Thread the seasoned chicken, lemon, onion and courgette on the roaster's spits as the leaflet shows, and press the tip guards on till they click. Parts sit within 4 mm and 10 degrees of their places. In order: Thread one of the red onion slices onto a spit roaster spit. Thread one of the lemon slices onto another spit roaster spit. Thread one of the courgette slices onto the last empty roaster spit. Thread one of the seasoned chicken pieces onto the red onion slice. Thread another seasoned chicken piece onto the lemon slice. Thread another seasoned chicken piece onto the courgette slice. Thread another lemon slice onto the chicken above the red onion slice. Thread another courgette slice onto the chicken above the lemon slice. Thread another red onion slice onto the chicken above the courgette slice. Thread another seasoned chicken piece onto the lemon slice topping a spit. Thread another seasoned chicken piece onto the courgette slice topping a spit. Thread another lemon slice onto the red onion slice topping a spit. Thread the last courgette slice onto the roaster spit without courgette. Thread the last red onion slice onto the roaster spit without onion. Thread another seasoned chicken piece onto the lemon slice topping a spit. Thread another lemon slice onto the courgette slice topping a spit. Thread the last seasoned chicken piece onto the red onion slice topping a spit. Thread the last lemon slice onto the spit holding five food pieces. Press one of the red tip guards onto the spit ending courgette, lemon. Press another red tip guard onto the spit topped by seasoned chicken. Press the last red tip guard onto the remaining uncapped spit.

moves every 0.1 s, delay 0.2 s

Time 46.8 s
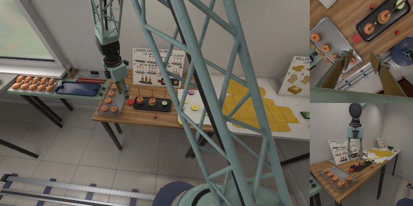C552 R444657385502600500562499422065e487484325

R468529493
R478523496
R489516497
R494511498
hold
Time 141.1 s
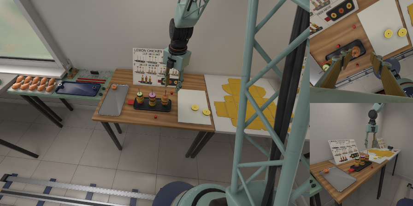C552 R532640393500600501576501435070e543462321

R551522492
R549525494500499498500
R546529494500498498500
R543534494
R537539495500499498500
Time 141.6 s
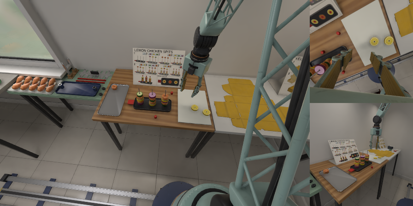C552 R561651390498600500578502437070e562467329

R530541495500499498500
R519536497500499498500
R510528498
R503518499
R501511499
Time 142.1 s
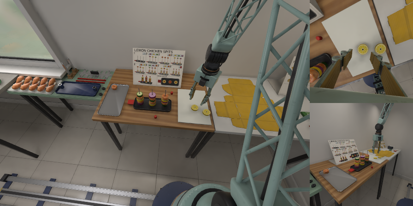C552 R576669388498600500579501439070e571478341

R500505499
hold
hold
R500510501
R500520501
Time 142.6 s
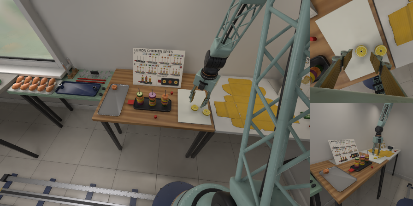C552 R577674388500600500579500439070e571480343

R500526501
R500524500
R500519500
R500513500
R500505499
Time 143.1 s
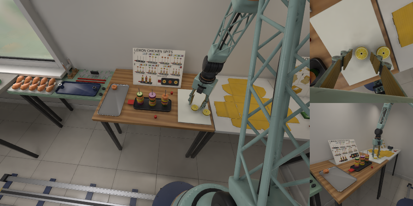C551 R577683388500600500579500439070e572487350

hold
hold
R500500500500500500477
hold
hold
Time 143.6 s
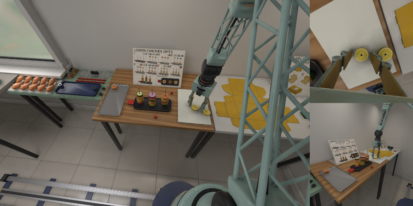C552 R577686388500600500579500439070e572489352

hold
hold
hold
hold
R500500500500500500496
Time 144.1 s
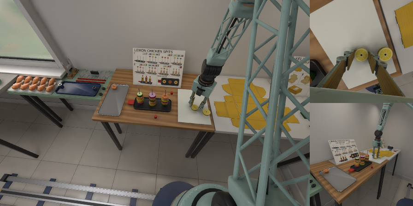C552 R577686388500600500579500439051e572489352

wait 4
R500487500
R499472500
R494457500
R488451502
R479450503
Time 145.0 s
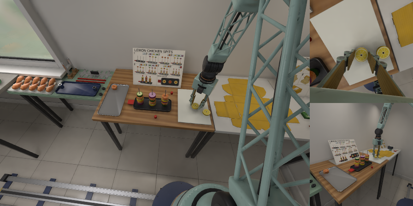C551 R576679388500600501579501439051e572485349

R471452503
R462459505
R457463505
R453469506
R450473506
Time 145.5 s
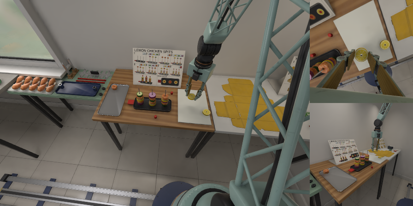C552 R560653390501600501579500439051e558467329

R447478507
R446481507
R445484507
R444486506
R443489506
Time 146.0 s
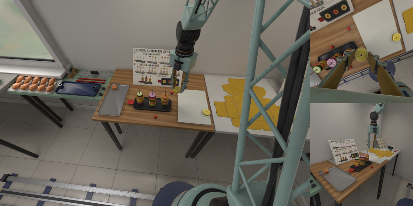C552 R536642392502600500579499439051e546463322

R443490507
R443491507
R443492507
R443495506
R442497507
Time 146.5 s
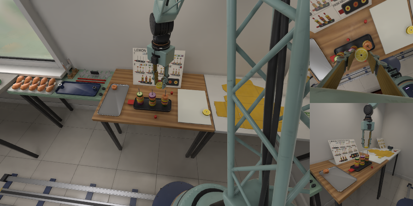C552 R507636395502600500579499439051e531463320

R443502507
R448508506
R461513504
R475515502
R488513502
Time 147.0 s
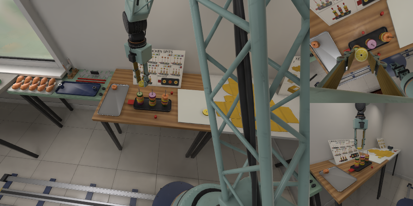C552 R478637398502600499579498439051e513470323

R495510501
R499507500
R500504500
hold
hold
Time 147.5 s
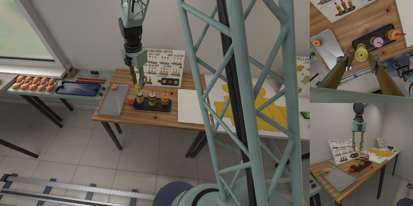C552 R474641399500600500579500439051e511472325

hold
R499504500
R499508499
R499510500
R500510500
R500513500
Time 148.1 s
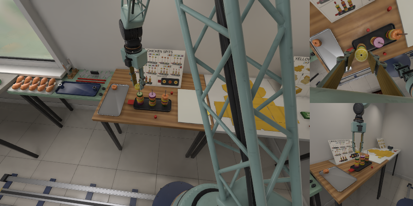C552 R474643399500600500579500439051e510473326

R500518499
R500524500
R500527500
R500523500
R500515500500500500520
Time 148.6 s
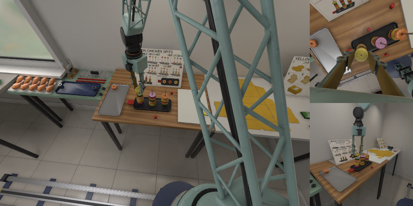C552 R474653399500600500579500439051e507479332

R500506500
hold
R500500499501500500500
R500500500
hold
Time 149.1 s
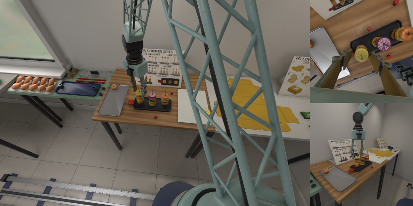C552 R474659399500600499579500439071e506481334

hold
hold
R500486500
R500472500500500500494
R495456503
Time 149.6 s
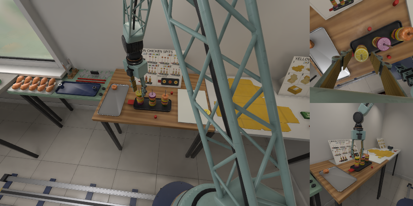C552 R474659399500600500579500439071e506481334

R488453508
R474464518
R462480527
R455502533
R455514532
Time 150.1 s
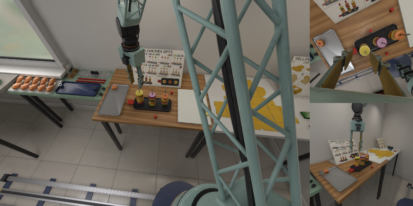C551 R468639402499600501579501439065e508474326

R455523532
R456528531
R457530530
R458531530
R459532530
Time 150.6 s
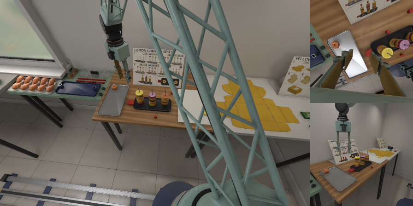C552 R443647419502600498579498439065e491496340

R459534529
R459535528
R462535527
R471531521
R480526515
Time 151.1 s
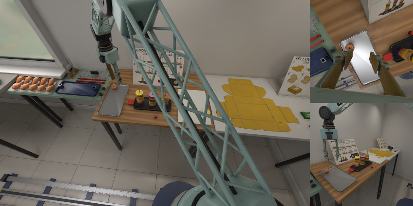C552 R422663434502600498579497439065e477522352

R489518508
R494512504
R498506501
hold
hold
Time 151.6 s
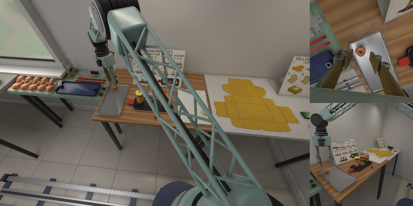C552 R415672439501600499579499439065e473532355

hold
R499510500
R499521501
R499528501
R500525501
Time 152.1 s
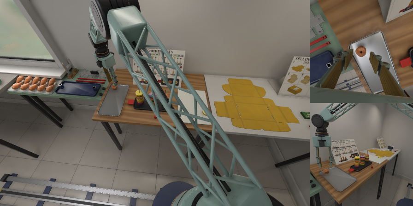C551 R414674440500600500579500439065e473532355

R500518500
R500513500
R500505500
R500501500
hold
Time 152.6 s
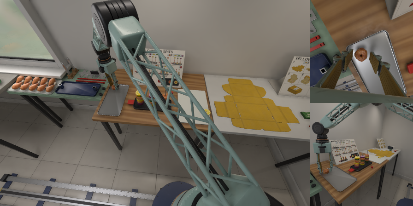C552 R414686440500600500579500439065e471539357

R500500500500500500476
hold
hold
hold
hold
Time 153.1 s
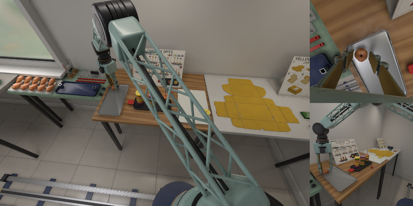C552 R414686440500600500579500439053e471539357

hold
R500500500500500500496
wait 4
R500488500
R503475498
R513462493
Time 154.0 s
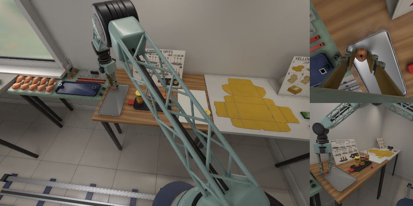C552 R414685440500600500579500439044e471538357

R524461487
R533461482
R538464479
R541469478
R542471478
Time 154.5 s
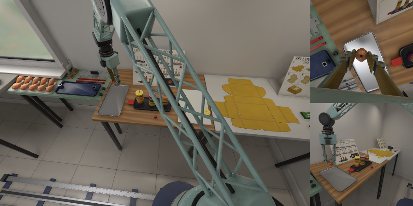C552 R425667434499600502579502439044e478520351

R542473477
R543474476
R544475477
R544475476
R544477476
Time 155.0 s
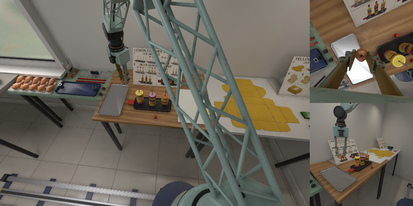C552 R449651422499600502579502439044e496492340

R545478476
R545479476
R546479476
R546481475
R546484475
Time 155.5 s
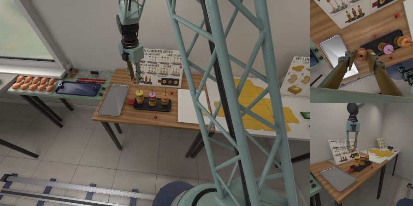C552 R470641411498600502579502439044e508479332

R545490476
R543496477
R532503483
R520509489
R510511495
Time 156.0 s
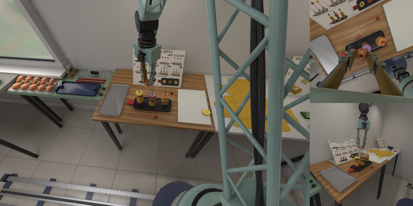C552 R493635399498600501579502439044e522466321

R504509499
R501505500
R500504500
hold
hold
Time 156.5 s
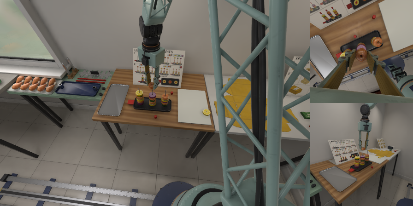C552 R497639397500600500579500439044e524467323

hold
R500504500
R501508500
R501511500
R500510499
R500513500
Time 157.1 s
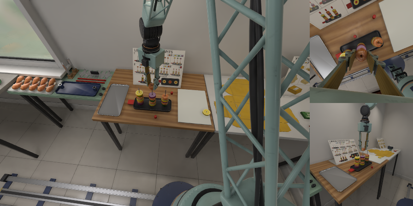C552 R497642397500600500579500439044e523468325

R500517500
R500524500
R500526500
R500523500
R500515500501500500521
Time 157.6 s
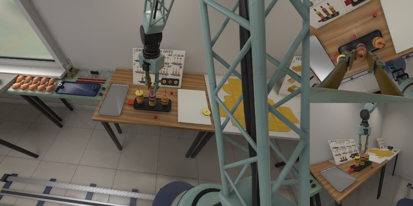C552 R497649397500600499579499439044e522472329

R500507500
hold
hold
hold
hold
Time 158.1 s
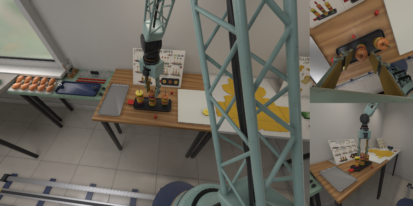C552 R497657397500600500579500439065e520475333

R500486500
R502472499500500500505
R511458497
R522456496
R537465492
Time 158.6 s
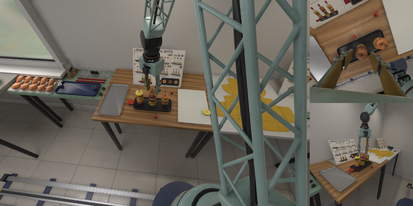C552 R497651396500600501579500439065e521472330

R549480489
R556497489
R558505488
R558511488
R557514488
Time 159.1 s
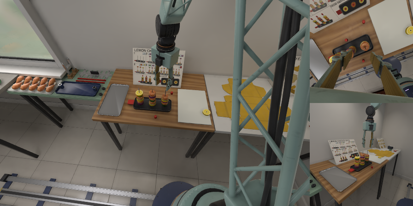C551 R520637392499600501579501439070e539461319

R556517488
R555519489499500498500
R555520489
R555521488
R555523488
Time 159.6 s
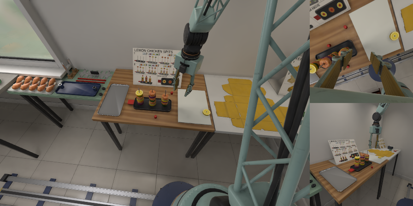C552 R549645387498600500580502439070e555462322

R554524489
R553525488
R552527488
R550530490
R547532490
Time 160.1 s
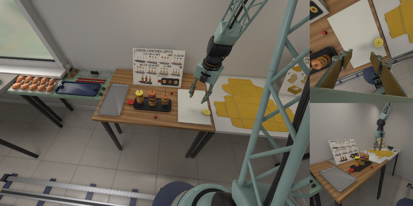C552 R577657381498600500579502439070e573468329

R536530492
R523525494
R511518497
R505513498
hold
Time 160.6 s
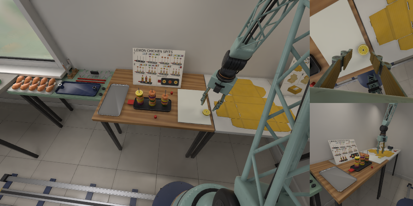C552 R595671378499600500579501439070e586477338

R500502500
hold
hold
R501510499
R501520499
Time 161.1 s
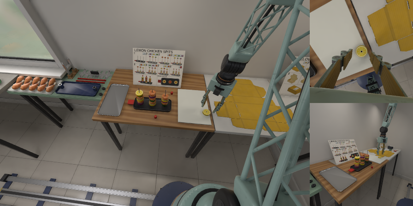C552 R596674378500600500579500439070e585478339

R501526500
R500524501
R500519500
R500513500
R500505499
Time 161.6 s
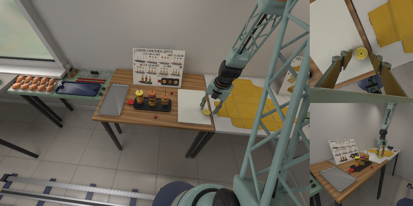C551 R596683378500600500579500439070e587485346

hold
hold
R500500500500500500477
hold
hold
